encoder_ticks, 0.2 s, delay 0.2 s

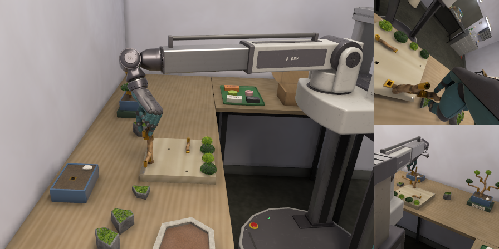R joints -5 89 263 28 -103 -146, 746 142 152, 28 14 -95, -84 52 -17, 4, tips 16 31 121, 15 66 123, 7 33 74, -8 29 67, -17 31 59. Torso joints 704. Base. Camera 748 1104 622, -13 -90 -42, -99 13 3
1989,3064,263,2362,873,382,4,16,31,121,15,66,123,7,33,74,-8,29,67,-17,31,59,704,0,0,2048

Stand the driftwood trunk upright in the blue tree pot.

2001,3075,256,2391,876,405,6,15,27,122,15,68,123,7,34,84,-8,31,77,-18,31,69,704,0,0,2048
